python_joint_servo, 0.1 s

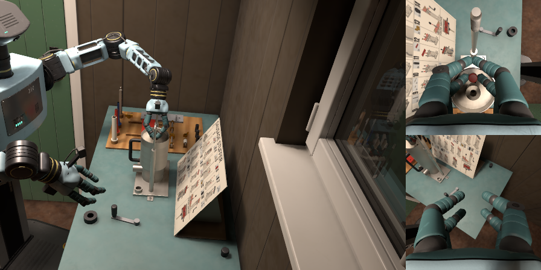R joints 83 74 -57 98 -70 75 -114, 534 -290 1147, 46 54 -71, 76 -64 0, 28, tips 19 -22 131, 19 22 131, -19 22 131, -19 -23 131. L joints 114 50 -111 91 -56 63 -129, 546 157 1040, 15 -48 -86, -95 -31 0, 0, tips 19 5 131, 19 -8 131, -19 -16 131, -19 15 131. Torso joints 676. Base. Camera 918 -950 1870, -14 81 -57, 96 26 13
right.servo_j([1.457, 1.289, -1.000, 1.708, -1.217, 1.314, -1.990])
right.gripper.move(0.028)
right.move_thumb(0.019, -0.022, 0.131)
right.move_index(0.019, 0.022, 0.131)
right.move_middle(-0.019, 0.022, 0.131)
right.move_ring(-0.019, -0.023, 0.131)
left.servo_j([1.996, 0.875, -1.939, 1.595, -0.981, 1.101, -2.246])
left.gripper.move(0.000)
left.move_thumb(0.019, 0.005, 0.131)
left.move_index(0.019, -0.008, 0.131)
left.move_middle(-0.019, -0.016, 0.131)
left.move_ring(-0.019, 0.015, 0.131)
torso.move(0.676)
base.move(0.000, 0.000, 0.000)

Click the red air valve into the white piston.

right.gripper.move(0.029)
right.move_middle(-0.019, 0.023, 0.131)
left.servo_j([1.982, 0.874, -1.940, 1.593, -0.983, 1.094, -2.261])
left.move_thumb(0.019, 0.002, 0.130)
left.move_index(0.019, -0.004, 0.130)
left.move_middle(-0.019, -0.012, 0.130)
left.move_ring(-0.019, 0.011, 0.130)
